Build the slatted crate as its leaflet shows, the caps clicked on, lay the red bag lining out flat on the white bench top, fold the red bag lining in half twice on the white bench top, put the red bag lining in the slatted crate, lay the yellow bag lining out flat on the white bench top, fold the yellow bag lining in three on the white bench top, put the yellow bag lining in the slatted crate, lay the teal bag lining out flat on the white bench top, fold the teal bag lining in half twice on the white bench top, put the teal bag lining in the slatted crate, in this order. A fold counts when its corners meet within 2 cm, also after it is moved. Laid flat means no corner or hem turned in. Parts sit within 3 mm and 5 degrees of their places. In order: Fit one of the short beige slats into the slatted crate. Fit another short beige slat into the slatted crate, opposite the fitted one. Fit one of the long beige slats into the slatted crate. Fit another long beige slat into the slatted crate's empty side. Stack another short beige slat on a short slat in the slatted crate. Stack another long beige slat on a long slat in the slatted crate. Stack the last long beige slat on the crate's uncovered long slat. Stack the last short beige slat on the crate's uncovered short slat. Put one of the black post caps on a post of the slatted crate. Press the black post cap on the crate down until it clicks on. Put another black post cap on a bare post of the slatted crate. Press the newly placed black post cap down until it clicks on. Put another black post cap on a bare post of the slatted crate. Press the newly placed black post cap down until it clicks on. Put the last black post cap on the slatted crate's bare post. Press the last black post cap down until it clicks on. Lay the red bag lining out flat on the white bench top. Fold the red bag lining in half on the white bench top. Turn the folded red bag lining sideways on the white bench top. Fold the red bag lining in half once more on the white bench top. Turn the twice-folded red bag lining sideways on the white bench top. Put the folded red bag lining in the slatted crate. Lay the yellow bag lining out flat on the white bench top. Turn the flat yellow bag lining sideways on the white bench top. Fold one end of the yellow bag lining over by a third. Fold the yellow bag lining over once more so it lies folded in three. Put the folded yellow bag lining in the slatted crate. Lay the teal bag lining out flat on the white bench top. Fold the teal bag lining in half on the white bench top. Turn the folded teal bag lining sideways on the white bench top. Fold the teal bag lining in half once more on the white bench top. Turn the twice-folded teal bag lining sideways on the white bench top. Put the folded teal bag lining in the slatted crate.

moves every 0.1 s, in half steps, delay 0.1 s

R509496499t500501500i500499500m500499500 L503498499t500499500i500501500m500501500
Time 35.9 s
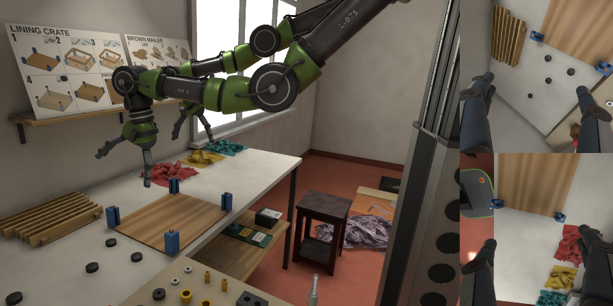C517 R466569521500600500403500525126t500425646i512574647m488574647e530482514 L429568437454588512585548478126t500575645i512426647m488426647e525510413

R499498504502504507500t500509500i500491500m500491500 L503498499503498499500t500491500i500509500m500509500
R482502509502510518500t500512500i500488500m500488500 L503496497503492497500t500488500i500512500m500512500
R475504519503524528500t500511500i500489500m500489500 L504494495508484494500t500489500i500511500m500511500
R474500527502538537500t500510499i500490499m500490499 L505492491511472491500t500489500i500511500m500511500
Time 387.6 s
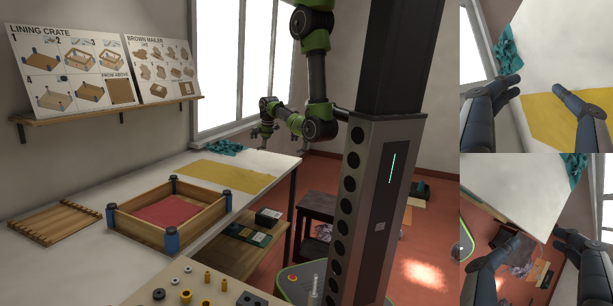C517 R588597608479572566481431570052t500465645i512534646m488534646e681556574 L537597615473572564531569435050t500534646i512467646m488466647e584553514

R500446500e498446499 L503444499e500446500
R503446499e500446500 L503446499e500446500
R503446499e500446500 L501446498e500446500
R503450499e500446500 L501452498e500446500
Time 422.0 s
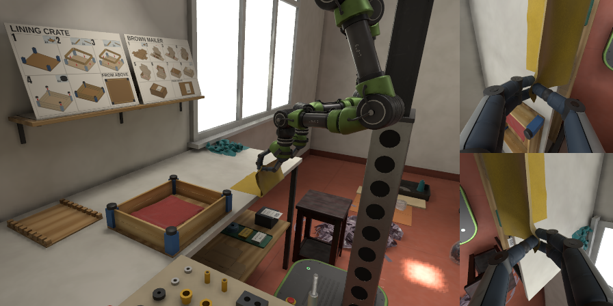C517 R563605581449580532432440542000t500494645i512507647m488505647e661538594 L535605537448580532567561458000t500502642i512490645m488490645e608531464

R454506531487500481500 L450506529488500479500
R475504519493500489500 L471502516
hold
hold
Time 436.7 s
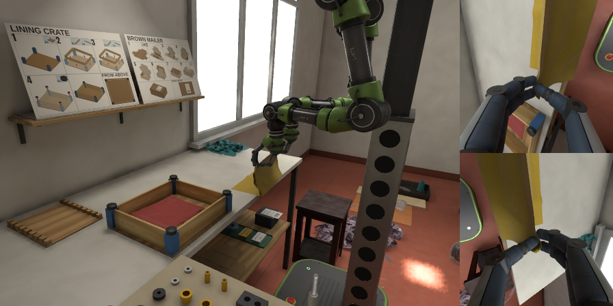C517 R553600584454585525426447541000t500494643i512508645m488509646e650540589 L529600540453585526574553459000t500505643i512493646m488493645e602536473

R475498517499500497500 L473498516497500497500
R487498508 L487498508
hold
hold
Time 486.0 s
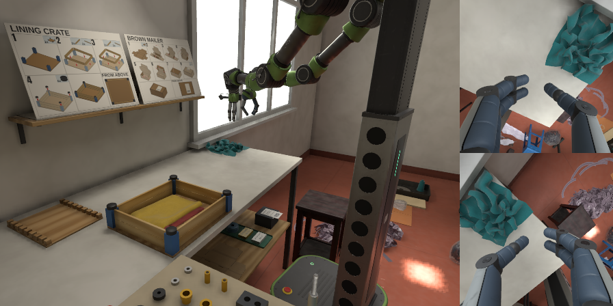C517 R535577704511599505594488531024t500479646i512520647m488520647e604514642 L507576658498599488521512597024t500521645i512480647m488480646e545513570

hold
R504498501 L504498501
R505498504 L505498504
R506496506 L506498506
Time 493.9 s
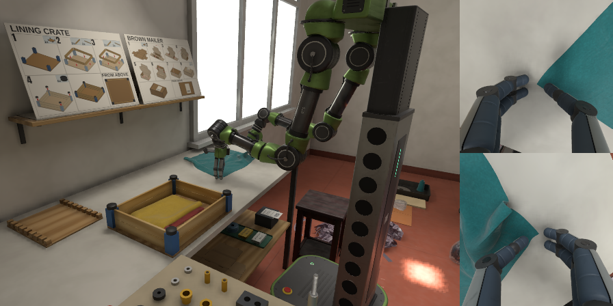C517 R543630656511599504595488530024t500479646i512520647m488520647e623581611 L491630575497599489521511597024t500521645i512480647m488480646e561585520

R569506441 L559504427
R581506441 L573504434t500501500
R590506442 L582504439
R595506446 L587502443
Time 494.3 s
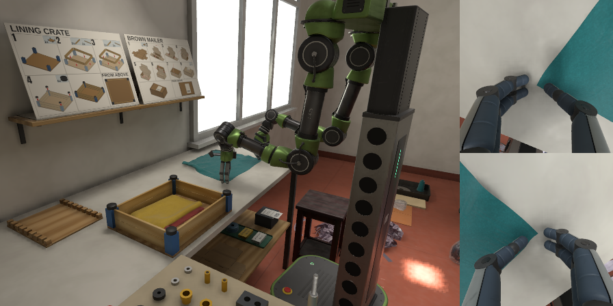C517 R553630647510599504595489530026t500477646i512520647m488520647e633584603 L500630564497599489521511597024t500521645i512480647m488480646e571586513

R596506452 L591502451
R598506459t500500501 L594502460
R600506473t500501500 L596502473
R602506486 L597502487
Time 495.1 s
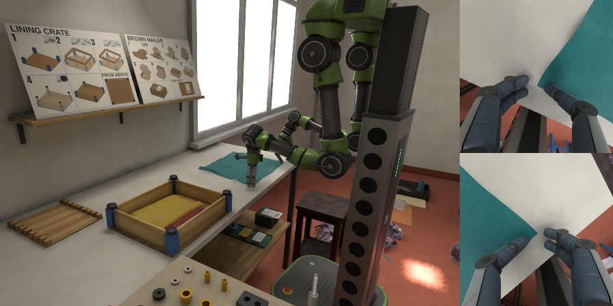C517 R583630639510599504595489530025t500478646i512520647m488520647e656585586 L530630557497599488521512597024t500521645i512480647m488480646e595583496

R560506516t500502500 L556502515t500501501
R542506512 L540502512
R525506508
L512504502t500500501
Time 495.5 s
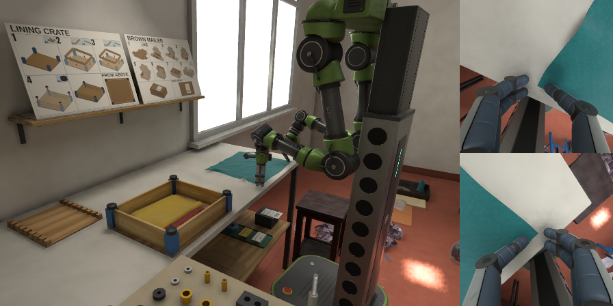C517 R592630642510599504595489530024t500479646i512520647m488520647e659585581 L538629559497599488521512597024t500521646i512480647m488480646e597581489

R508506501
hold
R506506500501500498500t500502500
hold
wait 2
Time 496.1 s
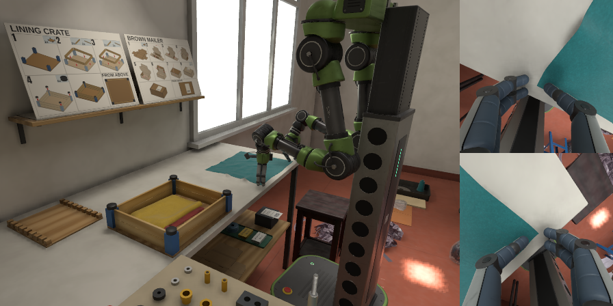C517 R593630642511599504595489531024t500479646i512520647m488520647e659584580 L539629560497599489521512597023t500521646i512480647m488480646e597580488

R503498499 L503496499t500501500
R503486499 L503486499
R503464499500498500500 L504462501499502502500t500501500
R501440498501492503500t500499500 L505438504501506503500
R504424499503480505500 L506422506504518506500
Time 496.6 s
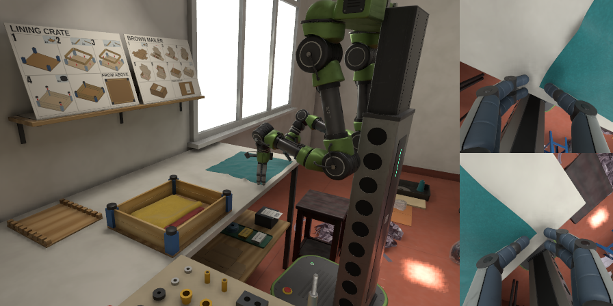C517 R593627642511599504594488531023t500480646i512520647m488520647e659585581 L539626560497599488522512597025t500522646i512480647m488480646e597581488

R506422502503468510500t500496500i500503500m500503500 L510420508508532509500t500503500i500496500m500496500
R511432504506452513500t500488500i500511500m500512500 L513430511510546514500t500512500i500488500m500488500
R513448506509440516500t500480500i500519500m500520500 L514446513511556517500t500520500i500480500m500480500
R513460506511438517500t500475500i500525500m500526500 L516460514509556518500t500525499i500474500m500474500
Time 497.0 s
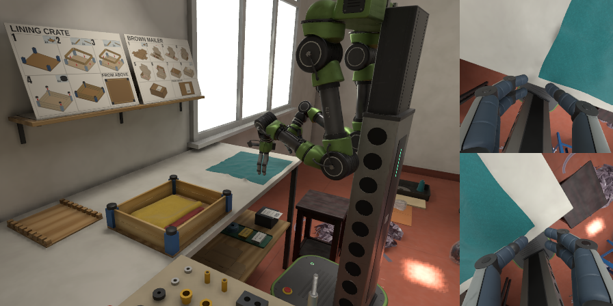C517 R594616642505600507589492545030t500476646i512523647m488522647e657585582 L540615561491599493535510593031t500525646i512476647m488476646e596581488

R512470508511442517500t500480500i500521500m500521500 L513472511507550517500
R509478505511454512500m500513499 L510480508504536512500
R508486503508466509500 L505488504502522507500
R504492499503480503500 Lt500502500
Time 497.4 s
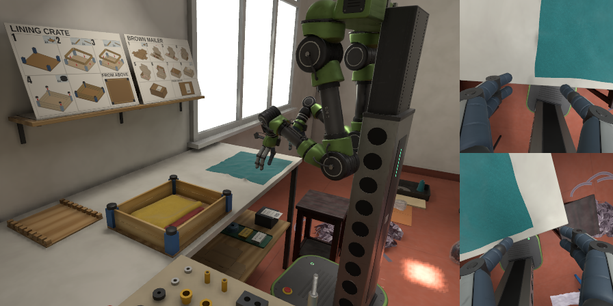C517 R596610644492599514569495573080t500451646i512548647m488548647e656585581 L543609563480598502561511579080t500549645i512452647m488452647e596580486

R504496499 L502498501
R503498499500496500500
hold
hold
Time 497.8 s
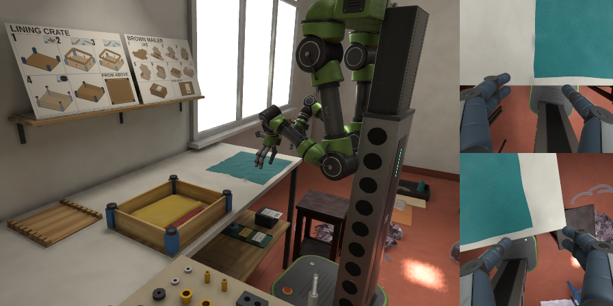C517 R596609644490598514564495577082t500450646i512549647m488549646e656585582 L543609564479598502563511577082t500550645i512451647m488451647e595581486

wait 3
R501502503 L502500501
L501500503
hold
L500500500
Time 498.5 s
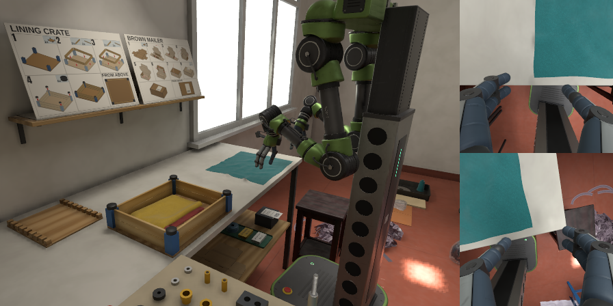C517 R596609644490598514564495577082t500450646i512549647m488549646e656585582 L543609564480598502563511577082t500550645i512451647m488451647e595581486

hold
hold
R501496498 L501496498
R501486498e500486500 L501488498e503486499
R500472500e500472500 L500474500e503472499
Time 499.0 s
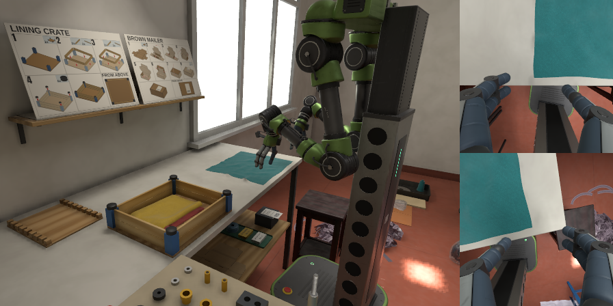C517 R596609644490598514564495577082t500450646i512549647m488549646e655585582 L543609564480598502563511577082t500550645i512451647m488451647e595581486

R500456500e500456500 L500458500e501456498
R500444500e499448502 L503444499e499448502
R501434498e499446504 L503432499e497446503
R501436498e499446502 L503434499e499446502
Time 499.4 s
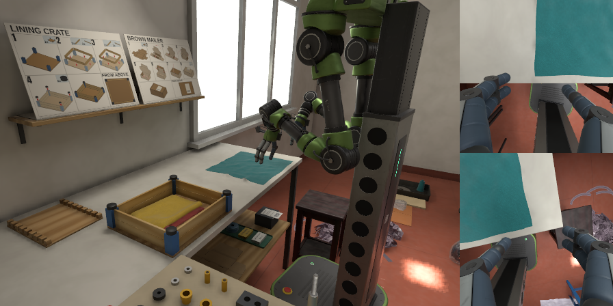C517 R596602644490598514564495577082t500450646i512549647m488549646e655579582 L543602564480598502563511577082t500550645i512451647m488451647e595575486

R501440498e499446502 L500440500e499446502
R503444499e500446500 L500444500e500446500
R503444499e500446500 L500446500e500446500
R502446501e500446500 L501446498e500446500
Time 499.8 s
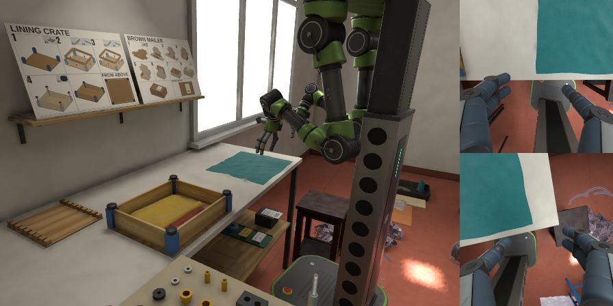C517 R596591644490598514564495577082t500450646i512549647m488549646e655568582 L543590564480598502563511577082t500550645i512451647m488451647e595564487

R500446500e500446500 L501446498e502446501
R500448500e500446500 L501446498e503444499
R501446498e501444498 L501446498e503444499
R501446498e501444498 L503446499e501444498
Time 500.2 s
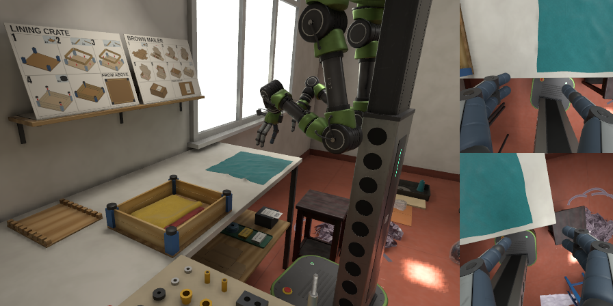C517 R596583644490598514564495577082t500450646i512549647m488549646e655562582 L543583564480598502563511577082t500550645i512451647m488451647e595557487

R501442498e500444500 L503444499e500444500
R501446498e501444498 L502448501e501444498
R501456498e504444495 L500456500e503442497
R501474498e504460495 L500472500e503458497
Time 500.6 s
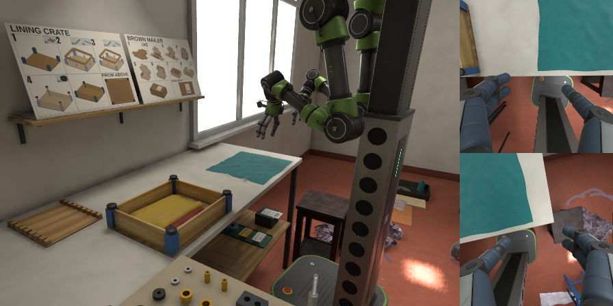C517 R596573644490598514564495577082t500450646i512549647m488549646e655550582 L543573564480598502563511577082t500550645i512451647m488451647e595546487

L501486498
hold
hold
hold
B496496500
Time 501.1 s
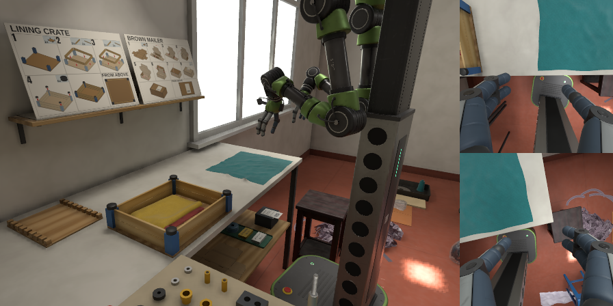C517 R596572644490598514564495577082t500450646i512549647m488549646e656547582 L543572564480598502563511577082t500550645i512451647m488451647e595543486

B487487498
B478478497
R515496501 B475475496
B479480497
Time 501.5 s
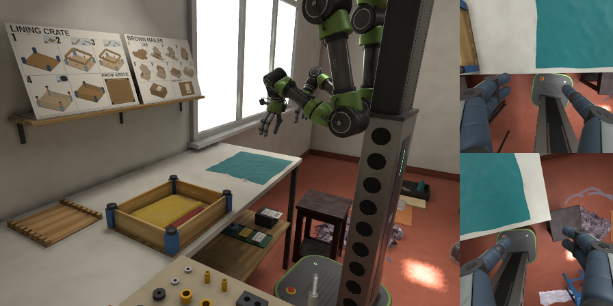C517 R601572644491599514564495577082t500450646i512549647m488549646e663547582 L548572565480598502563511577082t500550645i512451647m488451647e602543487

hold
hold
hold
hold
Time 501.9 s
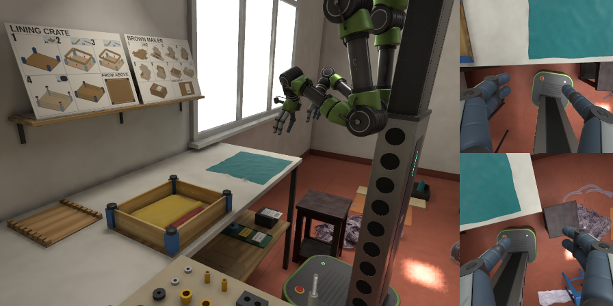C517 R614572645489598514564496576082t500450646i512549647m488549646e671547582 L560571566478598502563512576082t500550645i512451647m488451647e609543487

hold
hold
hold
hold
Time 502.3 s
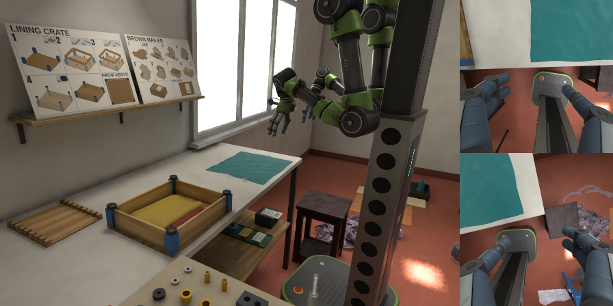C517 R610572645490598514564495576082t500450646i512549647m488549646e670547582 L556572565480598502563511577082t500550645i512451647m488451647e608543487

R498500499
hold
hold
hold
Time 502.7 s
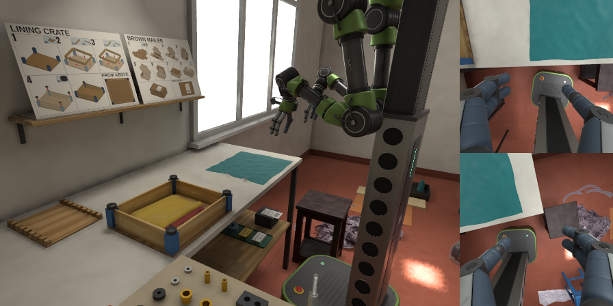C517 R611572645490598514564495576082t500450646i512549647m488549646e670547582 L557571566479598502563511577082t500550645i512451647m488451647e609543487

hold
R497500503503498503500 L503502499501504503500
R489504507508494509500 L501508498501510504500
R484514505511484510500 L497518497501520509500
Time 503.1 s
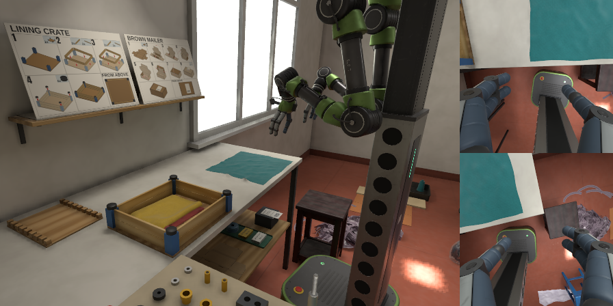C517 R611572645489598515564495577082t500450646i512549647m488549646e670547582 L557572566479598503564512576082t500550645i512451647m488451647e609543487

R483522501514472509500 L493528496502532513500
R483534494518458508500 L490540492502544520500
R484542490522446510500 L490550492502554524500
R486550485527436509500 L489558490500560530500
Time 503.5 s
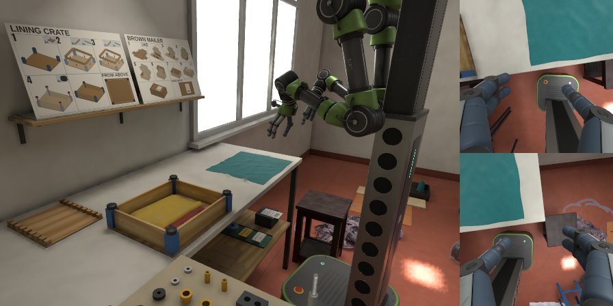C517 R608575646482596520554493584082t500450646i512549647m488549646e671547581 L556576565474596507574515566082t500550645i512451647m488451647e610542485

R488554479528430505500 L488562492497564535500
R489556477532428505500 L487564489493566538500
R486556478534428505500 L486564491493566540500
R481556481539430505500 L484566490490566543500
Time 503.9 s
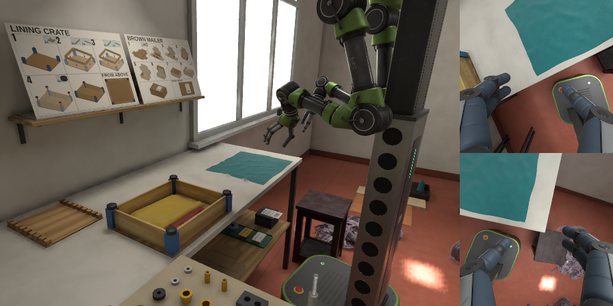C517 R605584644470592526520480596082t500450646i512549647m488549646e674546577 L553585564461590517588531537082t500550645i512451647m488451647e613540481

R480556485540432505500 L484566490489564545500
R477556486543434504500 L486566491486562548500
R479556487547436503500 L486568491484558547500
R477556486550438502500 L486572491482554547500
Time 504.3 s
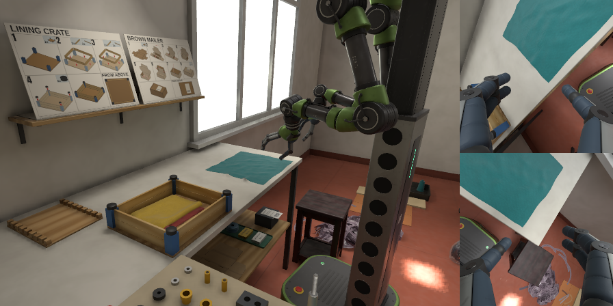C517 R601594641455583532480456588082t500450646i512549647m488549646e681545574 L550598563446579530582557498082t500550645i512451647m488451647e613537474

R479556487552442503500 L488578492483548545500
R479560487551446500500 L489588494485538537500
R481566487549450500500 L491600495487530532500
R482578490544458500500 L494608498491520520500
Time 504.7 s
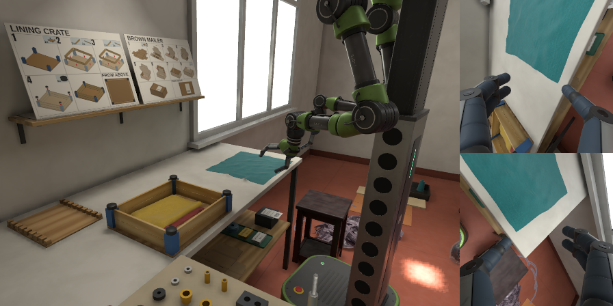C517 R598602639444574537458436565082t500450646i512549647m488549646e686543573 L548609562438569538565572475082t500550645i512451647m488451647e610536472

R485592493536468500500 L497612497494512513500
R491604495527478501500 L501602498
R494608498517486499500 L501586498
R497604497 L500562500
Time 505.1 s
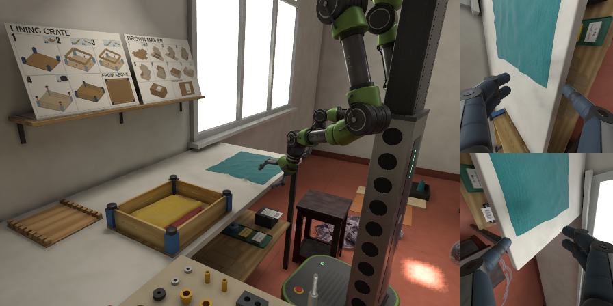C517 R595616638436566540447425539082t500450646i512549647m488549646e689543575 L547626562435564541555577466082t500550645i512451647m488451647e606539475

R499592497 L500540500
R501568498 L500522500
R503548499
R502526501
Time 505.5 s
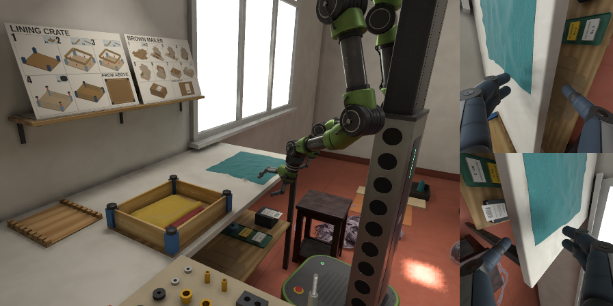C517 R594632638435564541446423534082t500450646i512549647m488549646e685544579 L546635562435564541554577466082t500550645i512451647m488451647e605541478

hold
hold
hold
hold
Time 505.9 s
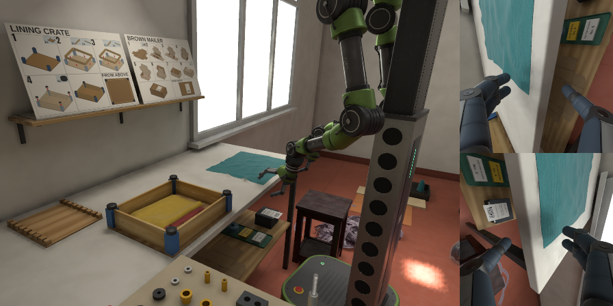C517 R594635638435564541446423535082t500450646i512549647m488549646e684545580 L547635562435564541555577466082t500550645i512451647m488451647e604541478

R501508496 L504508499
R502518494 L508518501
R503528491 L512528502
R505532491502500501500 L512532502
R507526492 L511528499
